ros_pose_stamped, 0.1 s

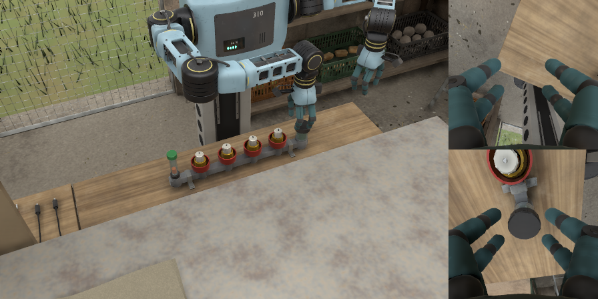R 348 85 922, 0 0 -100, -98 22 0, 49, tips 19 -32 131, 19 33 131, -19 32 131, -19 -33 131. L 313 335 954, 0 0 -100, 44 -90 0, 49, tips 19 33 131, 19 -33 131, -19 -33 131, -19 33 131. Base. Camera 1196 -472 1783, -67 24 -70, 37 93 -3
right_pose: {position: {x: 0.3479, y: 0.0846, z: 0.9217}, orientation: {x: -0.624, y: 0.781, z: 0.001, w: 0.002}}
right_gripper: {position: 0.0488}
right_thumb: {thumb_x: 0.0190, thumb_y: -0.0324, thumb_z: 0.1306}
right_index: {index_x: 0.0186, index_y: 0.0326, index_z: 0.1307}
right_middle: {middle_x: -0.0186, middle_y: 0.0320, middle_z: 0.1310}
right_ring: {ring_x: -0.0186, ring_y: -0.0328, ring_z: 0.1311}
left_pose: {position: {x: 0.3135, y: 0.3353, z: 0.9539}, orientation: {x: 0.975, y: 0.224, z: -0.001, w: 0.001}}
left_gripper: {position: 0.0495}
left_thumb: {thumb_x: 0.0187, thumb_y: 0.0326, thumb_z: 0.1315}
left_index: {index_x: 0.0186, index_y: -0.0331, index_z: 0.1314}
left_middle: {middle_x: -0.0186, middle_y: -0.0329, middle_z: 0.1312}
left_ring: {ring_x: -0.0186, ring_y: 0.0327, ring_z: 0.1311}
base: {forward: 0.0000, left: 0.0000, turn_left: 0.000}

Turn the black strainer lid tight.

right_pose: {position: {x: 0.3473, y: 0.0229, z: 0.9516}, orientation: {x: -0.624, y: 0.781, z: 0.001, w: 0.000}}
right_gripper: {position: 0.0500}
right_thumb: {thumb_x: 0.0188, thumb_y: -0.0336, thumb_z: 0.1307}
right_index: {index_x: 0.0186, index_y: 0.0337, index_z: 0.1307}
right_middle: {middle_x: -0.0186, middle_y: 0.0337, middle_z: 0.1310}
right_ring: {ring_x: -0.0186, ring_y: -0.0333, ring_z: 0.1311}
left_pose: {position: {x: 0.3174, y: 0.3323, z: 0.9645}, orientation: {x: 0.975, y: 0.224, z: 0.000, w: -0.001}}
left_gripper: {position: 0.0501}
left_thumb: {thumb_x: 0.0187, thumb_y: 0.0329, thumb_z: 0.1315}
left_index: {index_x: 0.0186, index_y: -0.0335, index_z: 0.1314}
left_middle: {middle_x: -0.0186, middle_y: -0.0333, middle_z: 0.1312}
left_ring: {ring_x: -0.0186, ring_y: 0.0334, ring_z: 0.1312}
base: {forward: 0.0000, left: -0.0002, turn_left: 0.000}
